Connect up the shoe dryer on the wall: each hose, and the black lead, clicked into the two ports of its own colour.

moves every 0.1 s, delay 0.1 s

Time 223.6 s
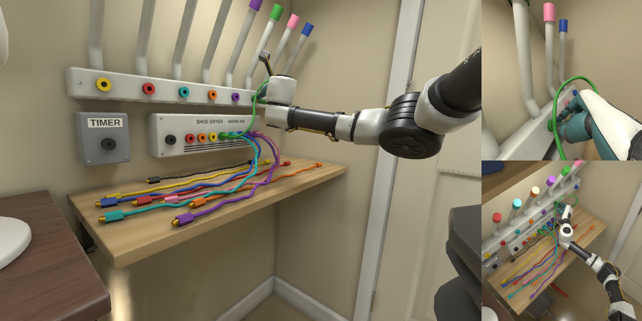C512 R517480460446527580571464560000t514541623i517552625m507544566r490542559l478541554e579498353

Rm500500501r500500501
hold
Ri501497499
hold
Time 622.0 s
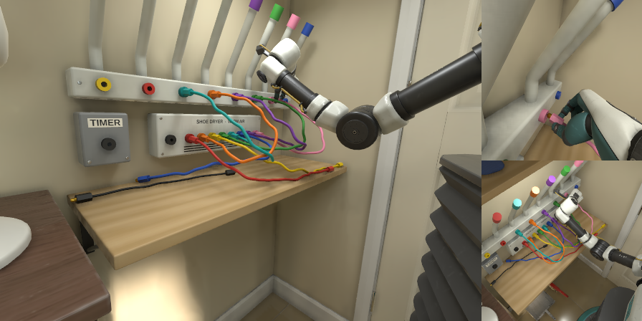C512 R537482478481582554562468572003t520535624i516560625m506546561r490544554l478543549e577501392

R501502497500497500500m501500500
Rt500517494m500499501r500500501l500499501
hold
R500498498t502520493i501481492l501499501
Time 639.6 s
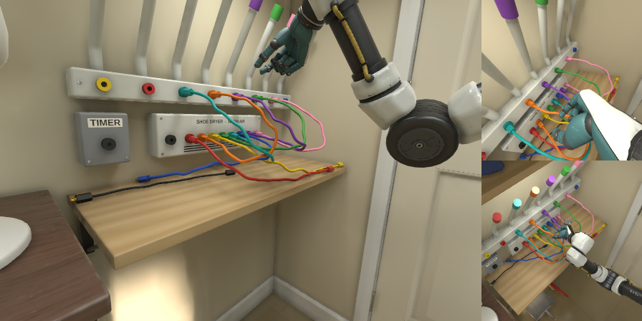C512 R512467396419556513533526591012t515528624i515566626m507544574r490540566l479539560e583500350

R497499496492488512500
R497499496491488511500
R497500495491489511500
R497500495492489511500
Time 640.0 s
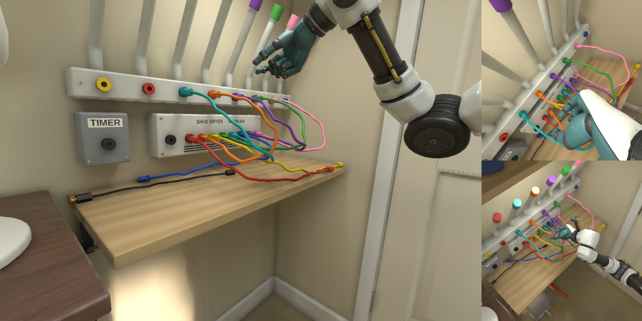C512 R510467395410544496515539591012t515528624i515566626m507544574r490540566l479539560e601496362

R497499495493490511500
R497499496494491509500
R498498497495494506500
hold
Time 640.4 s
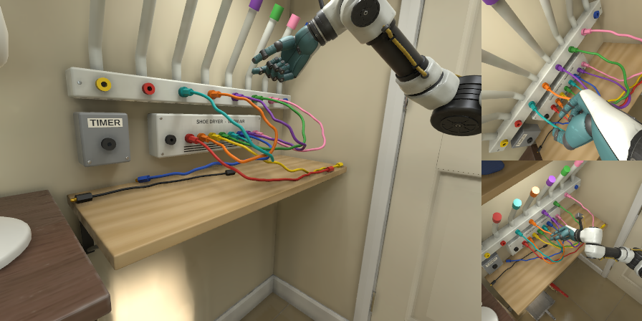C512 R509467393407534484502547588012t515528624i515566626m507544574r490540566l479539560e619485370

R499498499499498501500
R499498499
hold
hold
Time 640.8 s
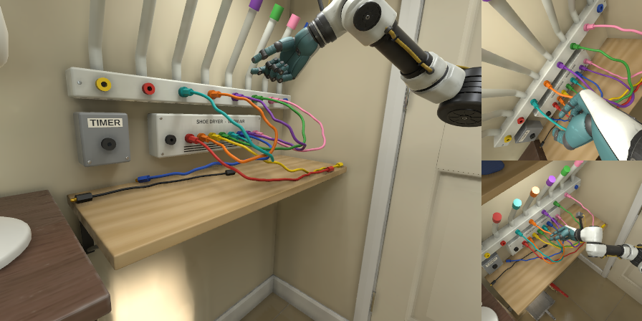C512 R509467393407534482500547588012t515528624i515566626m507544574r490540566l479539560e621483371

hold
Rt515505500i500507501m499500505r500500501
Rt539524492i500537497m498511532r500500517l500499506
Rt549542477i504560485m496554551r496527548l496507529
Rt535555462i510563473m497598528r493579546l487541543
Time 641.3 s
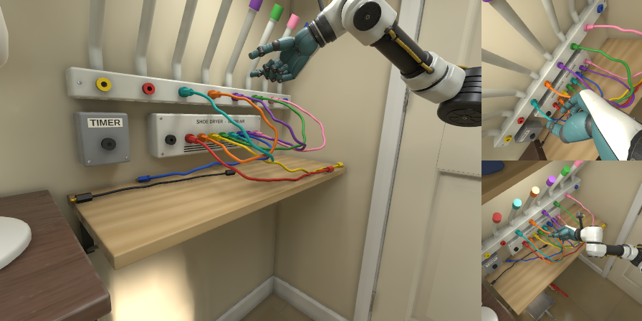C512 R509467393407534483500547588021t561557611i516614619m503573621r488550603l480542580e621483371

Rt503556456i509540475m499596494r493598515l480577522
Rt490537470i508518484m502557476r496576484l483571498
Rt492516486l495543482
Rt493504499i502503497m501505495r500510491l500514489
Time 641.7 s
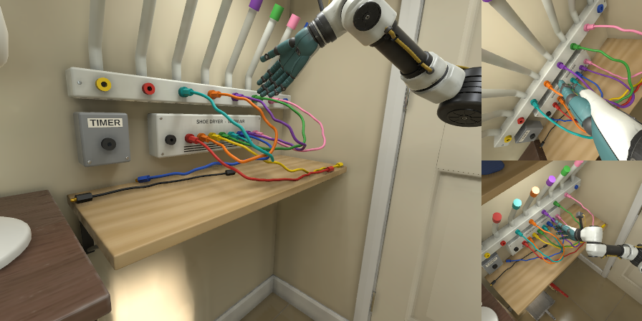C512 R509467393407534483501547588029t560602574i526642598m504651604r482641602l459617591e621483371

R500499499t496502500r500504496l501506494
R498504501
R496511505499501500500r500501498
R492522511498501499500r500502498
